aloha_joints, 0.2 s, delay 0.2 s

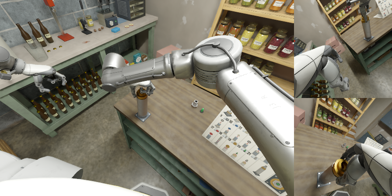R joints 98 -3 -93 80 82 -104 160, 553 178 216, 0 -1 -100, 51 -86 1, 59, tips 12 10 134, 27 85 135, 7 85 136, -11 43 65. L joints -32 86 28 107 109 -56 -29, 434 600 252, -4 -6 -100, -86 50 0, 37, tips 13 -14 128, 16 -88 129, 7 -47 80, -11 -43 71. Torso joints 873. Base. Camera 129 28 708, 62 18 -76, 28 -96 0
[-0.557, 1.496, 0.485, 1.872, 1.900, -0.983, -0.513, 0.36, 0.013, -0.014, 0.128, 0.016, -0.088, 0.129, 0.007, -0.047, 0.080, -0.011, -0.043, 0.071, 1.707, -0.045, -1.616, 1.390, 1.436, -1.822, 2.793, 0.56, 0.012, 0.010, 0.134, 0.027, 0.085, 0.135, 0.007, 0.085, 0.136, -0.011, 0.043, 0.065, 0.873, 0.000, 0.000, 0.000]

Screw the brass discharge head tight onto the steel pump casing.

[-0.561, 1.500, 0.502, 1.872, 1.905, -0.994, -0.509, 0.36, 0.013, -0.014, 0.128, 0.016, -0.088, 0.129, 0.007, -0.047, 0.080, -0.011, -0.044, 0.070, 1.754, 0.158, -1.751, 1.766, 1.067, -1.458, 2.324, 0.64, 0.012, 0.010, 0.134, 0.025, 0.091, 0.135, 0.007, 0.092, 0.136, -0.010, 0.043, 0.070, 0.867, 0.000, 0.000, 0.000]
